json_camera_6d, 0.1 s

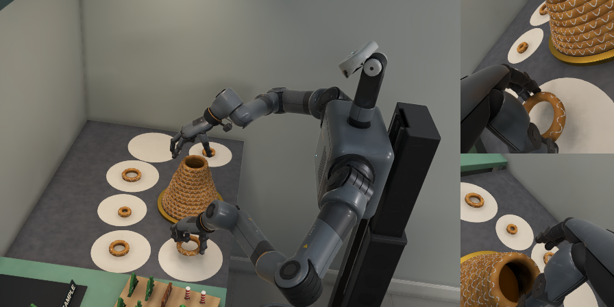R -128 0 1758, -10 81 57, -99 -3 -13, 96, tips 17 -12 122, 29 105 124, 6 106 124, -13 40 66. L -124 282 1651, -11 82 57, 82 40 -42, 75, tips 16 -2 124, 28 -93 125, 6 -94 124, -13 -42 57. Base. Camera 1233, 11 -82 -57
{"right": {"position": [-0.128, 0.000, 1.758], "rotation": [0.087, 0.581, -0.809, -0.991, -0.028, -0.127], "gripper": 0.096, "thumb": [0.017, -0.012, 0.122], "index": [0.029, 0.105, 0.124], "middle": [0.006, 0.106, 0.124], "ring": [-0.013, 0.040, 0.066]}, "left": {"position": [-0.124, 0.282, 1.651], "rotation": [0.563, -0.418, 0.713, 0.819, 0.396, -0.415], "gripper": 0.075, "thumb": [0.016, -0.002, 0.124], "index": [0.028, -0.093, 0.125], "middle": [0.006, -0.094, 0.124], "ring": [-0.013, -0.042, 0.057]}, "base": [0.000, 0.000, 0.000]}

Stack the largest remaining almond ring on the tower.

{"right": {"position": [-0.163, -0.025, 1.774], "rotation": [0.087, 0.580, -0.810, -0.992, -0.028, -0.127], "gripper": 0.096, "thumb": [0.017, -0.012, 0.122], "index": [0.029, 0.105, 0.124], "middle": [0.006, 0.106, 0.124], "ring": [-0.013, 0.040, 0.066]}, "left": {"position": [-0.121, 0.232, 1.642], "rotation": [0.564, -0.417, 0.713, 0.819, 0.395, -0.417], "gripper": 0.061, "thumb": [0.018, -0.015, 0.124], "index": [0.027, -0.086, 0.126], "middle": [0.006, -0.088, 0.124], "ring": [-0.013, -0.042, 0.057]}, "base": [0.000, 0.000, 0.000]}
